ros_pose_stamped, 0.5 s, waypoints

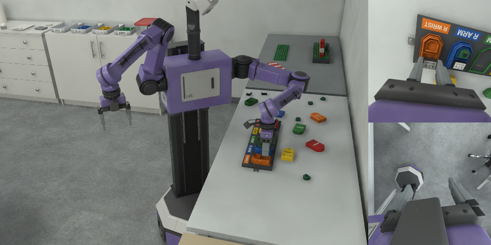R 372 -445 1068, 0 0 -100, 0 -100 0, 94. L 477 178 851, 0 0 -100, -83 55 0, 33. Base. Camera 1707 -543 1778, -84 24 -48, 30 95 -5
right_pose: {position: {x: 0.3723, y: -0.4454, z: 1.0681}, orientation: {x: 1.000, y: 0.001, z: 0.000, w: 0.000}}
right_gripper: {position: 0.0940}
left_pose: {position: {x: 0.4766, y: 0.1776, z: 0.8511}, orientation: {x: 0.472, y: -0.882, z: -0.001, w: 0.000}}
left_gripper: {position: 0.0328}
base: {forward: 0.0000, left: 0.0000, turn_left: 0.000}

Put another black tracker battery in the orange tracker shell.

right_pose: {position: {x: 0.3720, y: -0.4446, z: 1.0679}, orientation: {x: 1.000, y: 0.001, z: 0.000, w: 0.000}}
left_pose: {position: {x: 0.4776, y: 0.1759, z: 0.8437}, orientation: {x: 0.463, y: -0.886, z: 0.001, w: 0.000}}
left_gripper: {position: 0.0230}
base: {forward: -0.0002, left: 0.0000, turn_left: -0.001}
